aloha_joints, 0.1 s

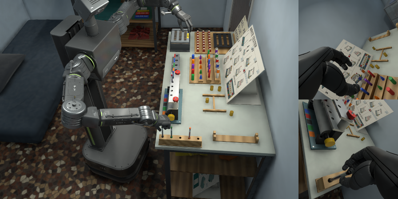R joints 107 63 -122 104 110 -37 -27, 509 -234 126, 0 -1 -100, 56 83 -1, 14, tips 13 26 105, 20 53 105, 5 52 106, -9 34 55, -18 33 50. L joints 106 103 -90 122 101 -48 -7, 439 375 293, 31 -14 -94, -85 40 -34, 41, tips 12 -13 104, 20 -66 105, 5 -66 105, -8 -34 55, -18 -33 50. Torso joints 702. Base. Camera 831 -978 1190, -31 62 -72, 92 38 -7
[1.842, 1.801, -1.573, 2.129, 1.768, -0.835, -0.126, 0.51, 0.012, -0.013, 0.104, 0.020, -0.066, 0.105, 0.005, -0.066, 0.105, -0.008, -0.034, 0.055, -0.018, -0.033, 0.050, 1.870, 1.094, -2.138, 1.822, 1.920, -0.648, -0.469, 0.17, 0.013, 0.026, 0.105, 0.020, 0.053, 0.105, 0.005, 0.052, 0.106, -0.009, 0.034, 0.055, -0.018, 0.033, 0.050, 0.702, 0.000, 0.000, 0.000]

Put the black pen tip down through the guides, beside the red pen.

[1.844, 1.800, -1.569, 2.128, 1.770, -0.840, -0.125, 0.51, 0.012, -0.012, 0.105, 0.021, -0.067, 0.105, 0.005, -0.066, 0.105, -0.008, -0.034, 0.055, -0.018, -0.033, 0.050, 1.863, 1.085, -2.160, 1.817, 1.922, -0.620, -0.479, 0.05, 0.013, 0.031, 0.105, 0.020, 0.047, 0.105, 0.005, 0.046, 0.106, -0.009, 0.034, 0.055, -0.018, 0.033, 0.049, 0.700, 0.000, 0.000, 0.000]
